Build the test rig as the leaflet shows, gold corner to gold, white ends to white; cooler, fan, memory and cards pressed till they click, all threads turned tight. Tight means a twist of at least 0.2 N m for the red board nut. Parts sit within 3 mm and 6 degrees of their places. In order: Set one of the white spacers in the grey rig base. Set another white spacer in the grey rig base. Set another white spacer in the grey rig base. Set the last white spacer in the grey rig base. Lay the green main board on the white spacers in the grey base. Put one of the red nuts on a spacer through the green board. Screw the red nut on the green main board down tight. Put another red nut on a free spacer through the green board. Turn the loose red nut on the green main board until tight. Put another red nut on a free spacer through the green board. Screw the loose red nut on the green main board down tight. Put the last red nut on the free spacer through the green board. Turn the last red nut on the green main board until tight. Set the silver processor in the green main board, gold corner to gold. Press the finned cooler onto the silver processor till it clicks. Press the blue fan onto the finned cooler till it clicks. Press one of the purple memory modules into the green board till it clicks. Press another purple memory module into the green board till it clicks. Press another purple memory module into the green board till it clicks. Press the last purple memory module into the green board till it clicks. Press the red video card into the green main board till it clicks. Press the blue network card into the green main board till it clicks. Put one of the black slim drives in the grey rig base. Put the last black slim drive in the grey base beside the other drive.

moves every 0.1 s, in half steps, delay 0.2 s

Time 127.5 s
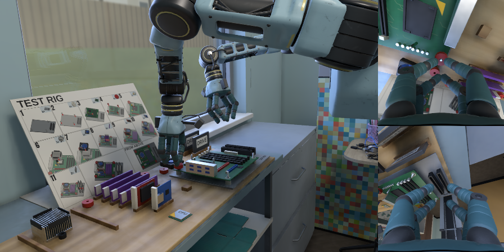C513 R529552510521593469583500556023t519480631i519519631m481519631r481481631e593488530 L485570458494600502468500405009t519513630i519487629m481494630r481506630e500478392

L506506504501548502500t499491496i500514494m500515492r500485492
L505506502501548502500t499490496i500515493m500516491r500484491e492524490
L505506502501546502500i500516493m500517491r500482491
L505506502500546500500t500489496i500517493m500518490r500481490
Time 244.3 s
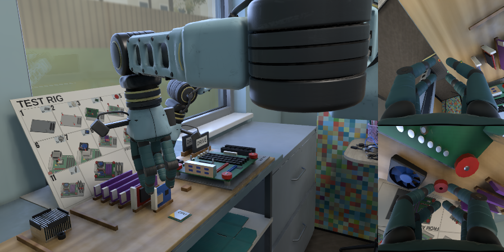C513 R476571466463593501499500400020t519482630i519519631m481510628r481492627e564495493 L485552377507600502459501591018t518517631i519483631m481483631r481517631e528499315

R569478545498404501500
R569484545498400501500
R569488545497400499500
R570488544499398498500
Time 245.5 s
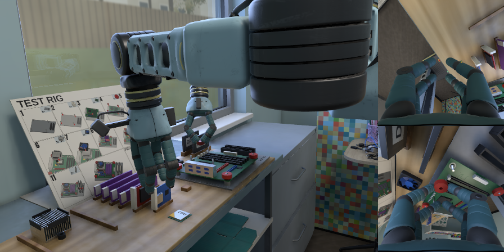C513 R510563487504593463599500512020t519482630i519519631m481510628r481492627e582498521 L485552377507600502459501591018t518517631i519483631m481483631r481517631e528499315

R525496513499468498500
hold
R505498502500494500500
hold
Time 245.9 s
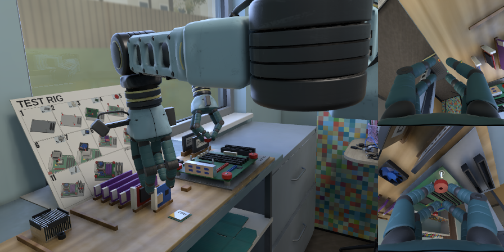C513 R513563489511593464595500530020t519482630i519519631m481510628r481492627e582499522 L485552377507600502459501591018t518517631i519483631m481483631r481517631e528499315

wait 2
R504502500
R504504500
R504508500
R504512498
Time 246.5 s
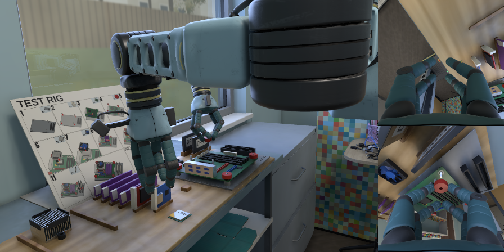C513 R514563489512593464595500531020t519482630i519519631m481510628r481492627e582499522 L485552377507600502459501591018t518517631i519483631m481483631r481517631e528499315

R504514498
R504514498
R503514501
R503514501
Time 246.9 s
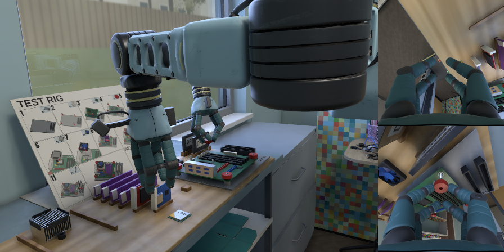C513 R514565489512593464595500531020t519482630i519519631m481510628r481492627e582500521 L485552377507600502459501591018t518517631i519483631m481483631r481517631e528499315

R503514501
R504514500
R504514500
R502514499
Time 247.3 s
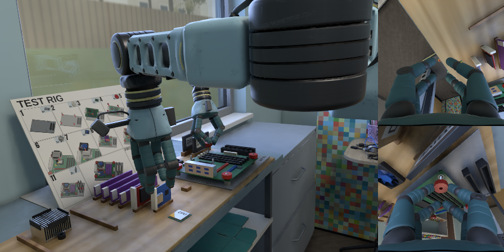C513 R514567489512593464595500531020t519482630i519519631m481510628r481492627e582501521 L485552377507600502459501591018t518517631i519483631m481483631r481517631e528499315

R502512499
R502512499
R503508501
hold
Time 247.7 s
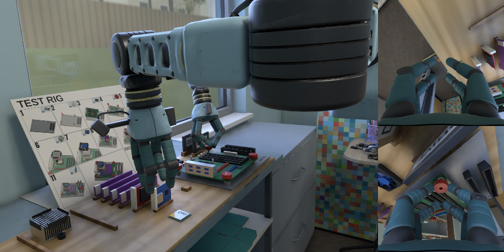C513 R514570489512593464595500531020t519482630i519519631m481510628r481492627e581502521 L485552377507600502459501591018t518517631i519483631m481483631r481517631e528499315

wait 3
R503502501
hold
hold
Rt500503499i500494498
Rt501500500i500501500
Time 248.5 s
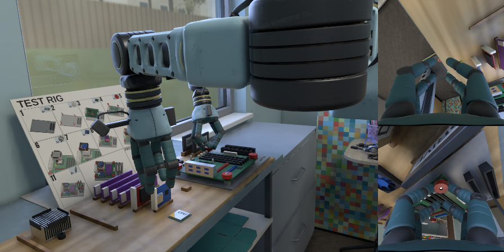C513 R514571489512593464595500531021t519482630i519519631m481510628r481492627e581502521 L485552377507600502459501591018t518517631i519483631m481483631r481517631e528499315

Rt500498500i500502500m500502500r500498500
Rt500496500i500504500m500504500r500496500
hold
Ri500502500
Rm500507502r500492502
Rm500508502r500491503
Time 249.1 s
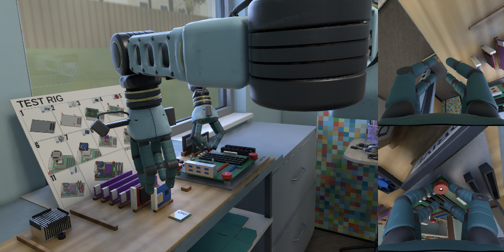C513 R514571489512593464595500531028t519478630i519522631m481513628r481489627e581503521 L485552377507600502459501591018t518517631i519483631m481483631r481517631e528499315

Rm500508502r500490503
Rm500505502
Rm500503501r500496501
Rt500499501m500502501
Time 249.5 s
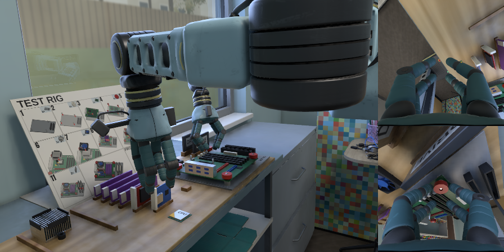C513 R514571489512593464595500531029t519478630i519523631m481520630r481480630e581503521 L485552377507600502459501591018t518517631i519483631m481483631r481517631e528499315

Rr500498501
hold
R503496501
R503484501
R503470501500494500500t500506500i500495501m500496501r500505500
R501462502500470500500i500491501m500496501
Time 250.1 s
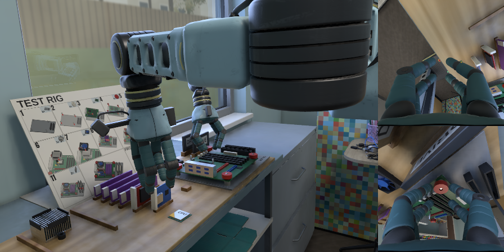C513 R514570489512593464595500531030t519476631i519523631m481523631r481477631e581502521 L485552377507600502459501591018t518517631i519483631m481483631r481517631e528499315

R502464504500442500500t500506500i500496500m500495500r500505500
R500474506500418500500t500506500i500494500m500494500r500505500
R500484506500404500500m500494500r500505500
R500492506500400500500t500508497i500487496m500487496r500512496
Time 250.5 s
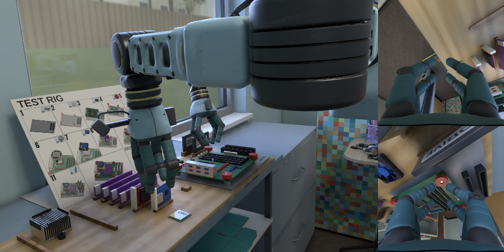C513 R514565490520593469584500554017t519483631i519517631m481518631r481482631e578500517 L485552377507600502459501591018t518517631i519483631m481483631r481517631e528499315

R502494506500398500500t500501500i500498500m500498500r500503500
R503496507500396500500
R503496507500396500500
R503496507500396500500i500503501
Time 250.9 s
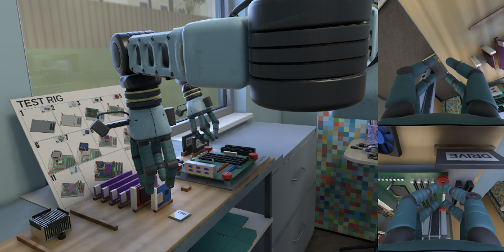C513 R514564492535593487533500594008t519487631i519512631m481512631r481488631e570500507 L485552377507600502459501591018t518517631i519483631m481483631r481517631e528499315

R505496507500396500500
R505496507500398500500
R505496507500398500500
R505498507500398500500
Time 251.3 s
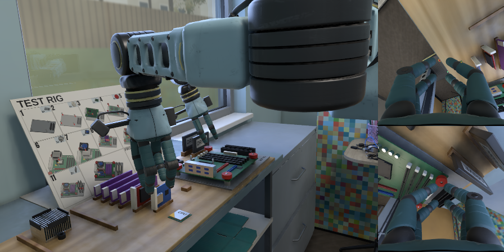C513 R514563493537593506482500598010t519486631i519513631m481514631r481487631e568498503 L485552377507600502459501591018t518517631i519483631m481483631r481517631e528499315

R506498508500398500500
R506498508500398500500
R506502508500404500500e515476526
R505512507500426500500e510484518
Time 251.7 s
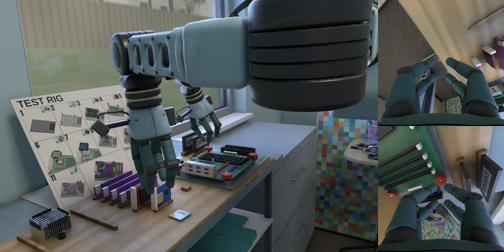C513 R514563495527593526431500572010t519486631i519513631m481514631r481487631e570495506 L485552377507600502459501591018t518517631i519483631m481483631r481517631e528499315

R506522504500452500500
R505520502500474500500
hold
hold
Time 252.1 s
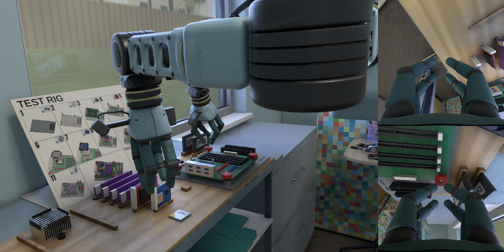C513 R514566496516593534410500544010t519486631i519513631m481514631r481487631e571493509 L485552377507600502459501591018t518517631i519483631m481483631r481517631e528499315

R502500499
hold
hold
R503508503500502500500
R504514505500510500500
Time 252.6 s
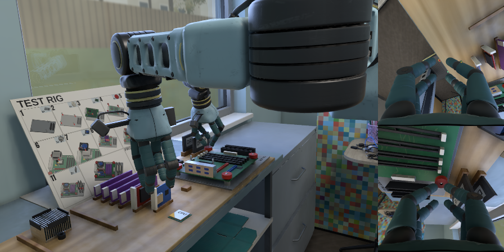C513 R514566495516593534409500542010t519486631i519513631m481514631r481487631e571493509 L485552377507600502459501591018t518517631i519483631m481483631r481517631e528499315

R505514502500548500500
R507508497500592500500
R510506494500626500500
R510506492500642500500
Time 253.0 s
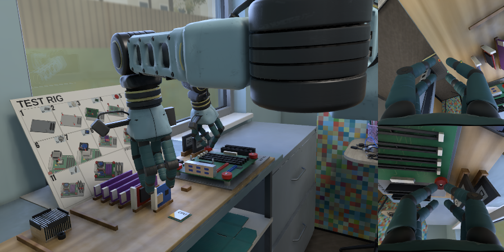C513 R514568496520593531416500555010t518486632i519513631m481514631r481487631e570495507 L485552377507600502458501591018t518517631i519483631m481483631r481517631e528499315

R507506491500646500500
R506506489500648500500t500501499i500502501
R504506490499648498500
R502506488499648498500
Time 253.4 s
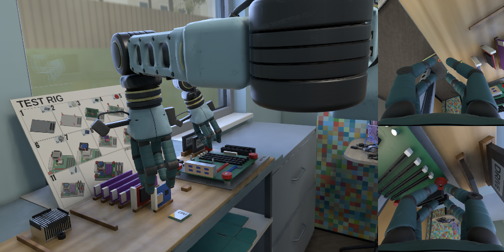C513 R516568494536593507479500598010t518486631i519513631m481514631r481487631e569500505 L485552377507600502459501591018t518517631i519483631m481483631r481517631e528499315

R498506490499648498500t501500500
R496506491499650498500i500502501
R495506493499650498500
R493506494497650499500t501499501i500503502e566496575
